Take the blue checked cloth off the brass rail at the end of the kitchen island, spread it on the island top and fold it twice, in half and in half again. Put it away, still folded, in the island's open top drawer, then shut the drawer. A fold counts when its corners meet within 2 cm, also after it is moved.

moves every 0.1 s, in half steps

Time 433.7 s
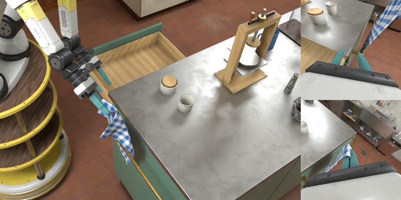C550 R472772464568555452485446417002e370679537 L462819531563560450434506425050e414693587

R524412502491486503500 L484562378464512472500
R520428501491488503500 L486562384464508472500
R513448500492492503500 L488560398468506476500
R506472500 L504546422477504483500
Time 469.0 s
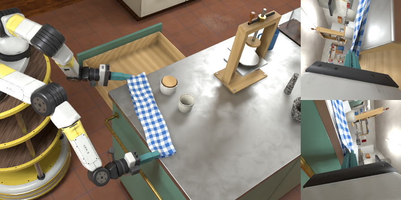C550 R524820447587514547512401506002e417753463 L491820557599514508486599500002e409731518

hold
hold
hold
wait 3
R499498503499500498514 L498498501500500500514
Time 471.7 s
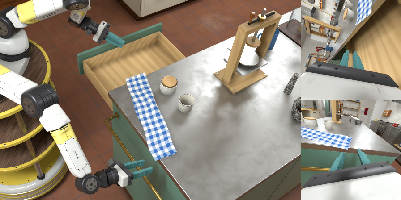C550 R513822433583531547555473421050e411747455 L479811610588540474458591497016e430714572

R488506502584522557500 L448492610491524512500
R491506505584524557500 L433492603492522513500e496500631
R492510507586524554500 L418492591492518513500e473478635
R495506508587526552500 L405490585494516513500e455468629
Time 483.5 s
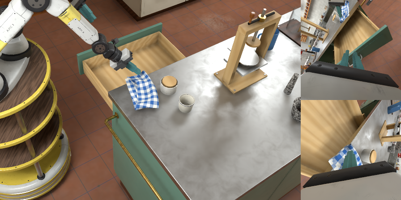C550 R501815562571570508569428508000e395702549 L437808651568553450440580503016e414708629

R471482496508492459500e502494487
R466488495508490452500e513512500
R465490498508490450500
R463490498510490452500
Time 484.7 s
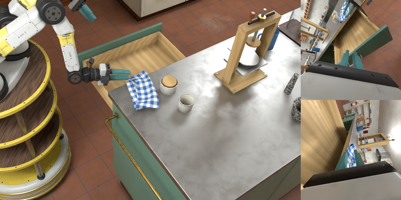C550 R489821561596519523519402505026e406722556 L437808651568553450440580503016e414708629

R499518498
hold
hold
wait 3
R499498496
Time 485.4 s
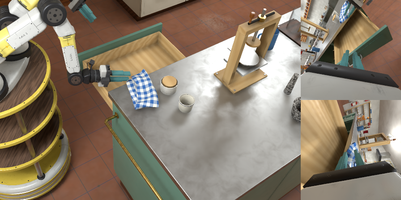C550 R490823561596519522519402505026e407724556 L437808651568553450440580503016e414708629

hold
hold
hold
R501506504
R503512508
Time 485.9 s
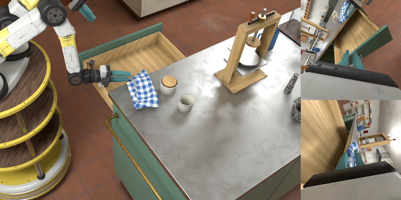C550 R490823561596519522519402505026e408724556 L437808651568553450440580503016e414708629

R507510508
R510506509
R514502510
R514496510
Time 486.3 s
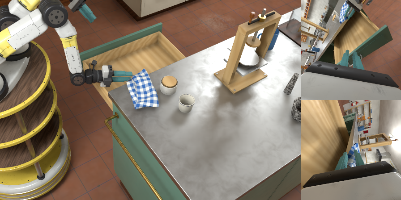C550 R493825563596519522519402505026e408727557 L437808651568553450440580503016e414708629

R513492508
R513488506
R511484502
R509482501
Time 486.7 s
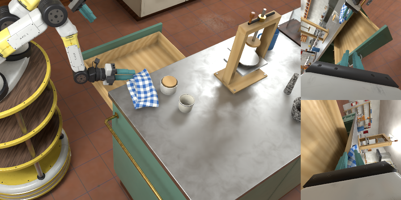C550 R496823565596519522519402505026e408725557 L437808651568553450440580503016e414708629

hold
hold
R499498498
R499498498500500500474
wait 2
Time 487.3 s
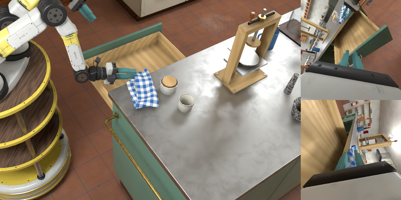C550 R497822565595520522519402505026e407724556 L437808651568553450440580503016e414708629

hold
hold
hold
hold
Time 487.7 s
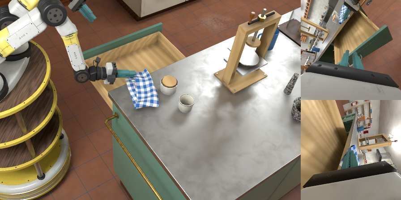C550 R497822565595520522519402505002e407724556 L437808651568553450440580503016e414708629

hold
hold
hold
hold
R485490488
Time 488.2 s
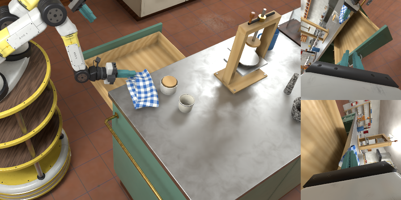C550 R497822565595519522519402505002e407724556 L437808651568553450440580503016e414708629

R472486480
R464488477
R463498479
R469506484
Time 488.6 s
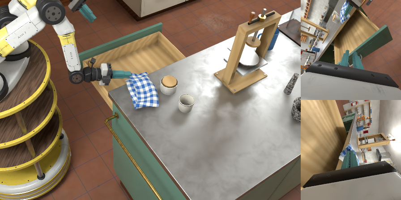C550 R490820561595520522519402505002e406722556 L437808651568553450440580503016e414708629

R477512489
R487508492
hold
hold
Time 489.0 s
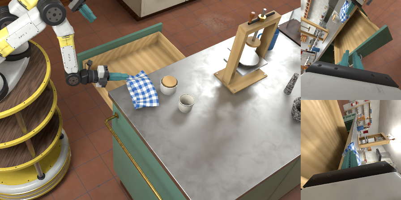C550 R487822559595519522519402505002e407723556 L437808651568553450440580503016e414708629

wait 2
R505500502
R510502505500500500514
R505500502
R497494499
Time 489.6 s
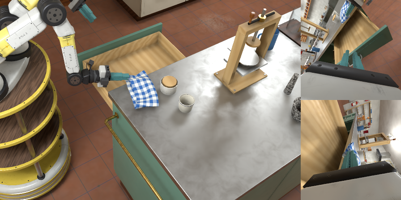C550 R489823560595520522519402505002e407724556 L437808651568553450440580503016e414708629

R478494493
R461498491500502500540
R455510493501514502540
R461520497499528504523
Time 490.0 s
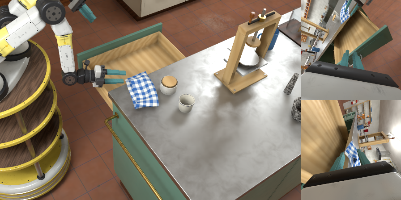C550 R482823559596520518520402504055e406723558 L437808651568553450440580503016e414708629

R468524501498530507500e483506530
R477520500500526506500
R487512498501516504500
R494502500500506500500
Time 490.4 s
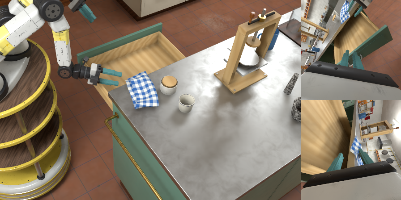C550 R478827559597524501524403500060e402724563 L437808651568553450440580503016e414708629

hold
hold
R523496498
R547496500
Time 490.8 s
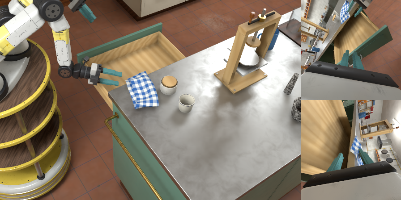C550 R479827559597524500524403500060e403724563 L437808651568553450440580503016e414708629

R554492502
R549490501
R542486500
R532484499
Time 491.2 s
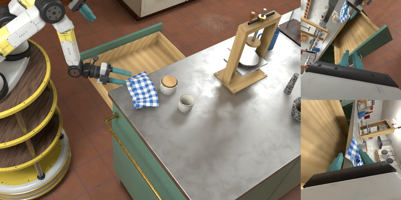C550 R491826560597524500524403500060e405724560 L437808651568553450440580503016e414708629

R516488498
hold
hold
R496498499500500500460
R497498499500500500460
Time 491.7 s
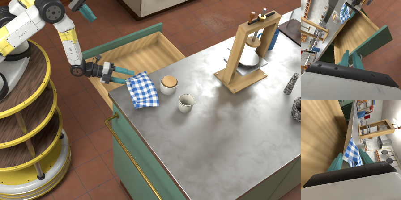C550 R493824560597524500524403500060e405723559 L437808651568553450440580503016e414708629

R497498499500500500460
hold
R497498499500500500461
hold
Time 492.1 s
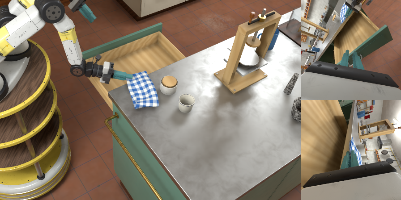C550 R493824560597524500524403500004e405723559 L437808651568553450440580503016e414708629

hold
R497500499
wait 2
R502474487513502502500
R505444473527506505500
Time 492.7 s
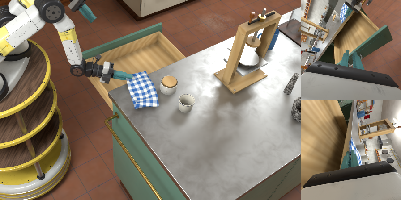C550 R493822559597524500524403497004e405721558 L437808651568553450440580503016e414708629

R507418461539508507500
R508406459543508508500
R510398458548508508500e473406395
R511394460548510510500e461410393
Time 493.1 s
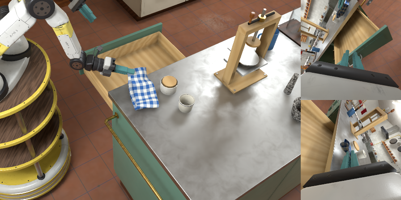C550 R495803550596530503529411465004e400701539 L437808651568553450440580503016e414708629

R508390463549510512500
R506388468550510514500
R506388475550512514500
R507390489550512514500
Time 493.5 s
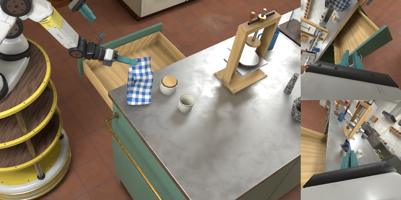C550 R497779544593537507532433433004e386683519 L437808651568553450440580503016e414708629

R513408519550514514500
R520434548549518512500
R527466582545522507500
R532492605537524503500
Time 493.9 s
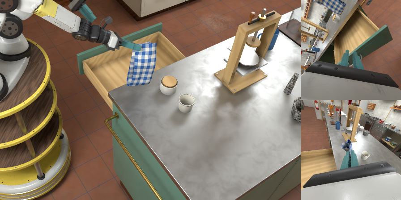C550 R502765553590542509526465410004e379679519 L437808651568553450440580503016e414708629

R531510616535524502500
R531514616532522501500
R531514614532522501500
R531514614532522501500e539560579
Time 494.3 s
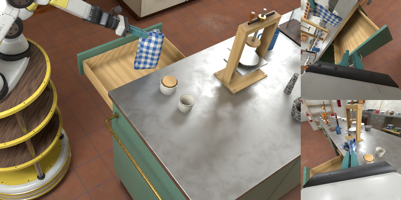C550 R510768579591542504510489401004e387689538 L437808651568553450440580503016e414708629

R531514614532522501500e542568574
R531514614532522501500
R530514617532522501500
R531514614532522501500
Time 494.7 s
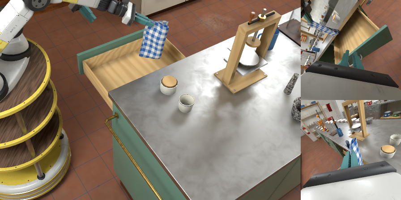C550 R518772605590543499492513401004e395705554 L437808651568553450440580503016e414708629

R529512602528520501500
R525510591526516501500
R522516585527512499500
R524532589534506494500
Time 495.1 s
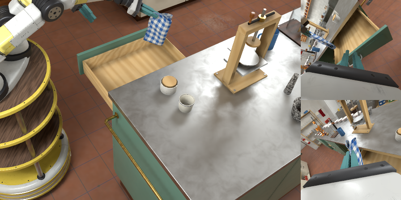C550 R524775627589546496479532408004e402728567 L437808651568553450440580503016e414708629

R524552583537500491500
R517570560533496490500
R511580536524494491500
R504588516516496496500
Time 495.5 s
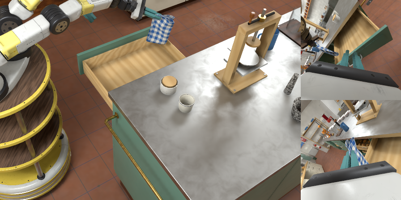C550 R528791641591541507482553417004e404751574 L437808651568553450440580503016e414708629

R498592501513500500500
R496592489511504502500
R494590477512508504500
R492580460513516506500
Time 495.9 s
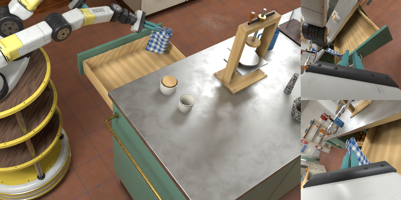C550 R528812639591542508479560423004e405761575 L437808651568553450440580503016e414708629

R489570447513524508500
R488560436513530508500
R486558433515530507500
R488558432520524503500e503488497
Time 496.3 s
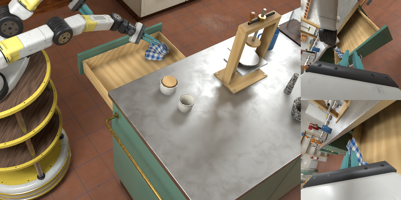C550 R526826627588547495461566436004e406765573 L437808651568553450440580503016e414708629

R489556429523516500500e502468495
R487556430525514497500e505472492
R486556431525514499500e505486492
R482558434523514500500
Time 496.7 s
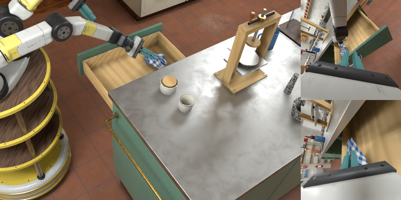C550 R525840612588547493456576453004e406758572 L437808651568553450440580503016e414708629

R477554442522512503500
R466550453519512506500
R459542462516510509500
R452540468514510510500
